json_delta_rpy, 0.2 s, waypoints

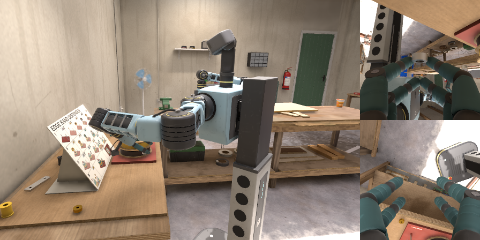R 371 -302 1024, 0 0 -100, -93 37 0, 50, tips 19 -33 131, 19 33 131, -19 32 131, -19 -33 131. L 212 351 990, -17 -76 -62, 98 -22 -1, 18, tips 19 16 131, 19 -18 131, -19 -7 128, -19 7 128. Base. Camera -389 917 1322, 59 -77 -26, -79 -61 2

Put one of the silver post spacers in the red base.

{"right": {"position": {"x": 0.4, "y": 0.0, "z": -0.3}, "rotation": {"roll": 0.1, "pitch": 0.0, "yaw": 0.0}, "thumb": {"thumb_x": 0.0, "thumb_y": -0.1, "thumb_z": -0.1}, "index": {"index_x": 0.0, "index_y": -0.2, "index_z": 0.0}, "middle": {"middle_x": 0.0, "middle_y": 0.3, "middle_z": 0.0}, "ring": {"ring_x": 0.0, "ring_y": 0.5, "ring_z": 0.0}}, "left": {"position": {"x": -11.8, "y": -51.2, "z": -2.8}, "rotation": {"roll": -0.5, "pitch": -0.1, "yaw": -22.6}, "grip": 0.03, "thumb": {"thumb_x": 0.0, "thumb_y": -6.0, "thumb_z": -2.0}, "index": {"index_x": 0.0, "index_y": 11.3, "index_z": -4.0}, "middle": {"middle_x": 0.0, "middle_y": 1.5, "middle_z": -0.4}, "ring": {"ring_x": 0.0, "ring_y": -1.2, "ring_z": -0.4}}}
